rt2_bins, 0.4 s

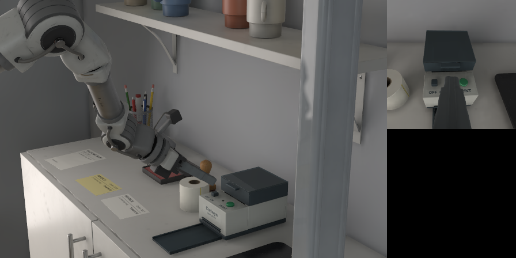R 5 -650 988, -11 -81 -57, -99 13 0, 0. Camera -1090 57 1532, 81 -49 -31, -52 -85 -1

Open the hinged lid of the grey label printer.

0 124 101 102 128 128 126 255
